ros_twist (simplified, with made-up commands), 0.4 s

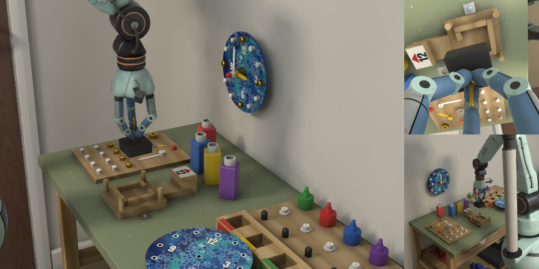R 364 -55 181, 1 0 -100, -73 69 -1, 1, tips 0 -8 146, 7 4 146, -8 4 146. Base. Camera -145 -1325 779, 43 81 -41, 88 -47 1

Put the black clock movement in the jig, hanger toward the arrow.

twist: {linear: {x: -0.016, y: 0.005, z: -0.157}, angular: {x: 0.00, y: 0.00, z: 0.00}}
gripper: {position: 0.018}
thumb: {thumb_x: 0.000, thumb_y: 0.000, thumb_z: 0.000}
index: {index_x: 0.000, index_y: 0.000, index_z: 0.000}
middle: {middle_x: 0.000, middle_y: 0.000, middle_z: 0.000}
cmd_vel: {linear: {x: 0.000, y: 0.000}, angular: {z: 0.000}}
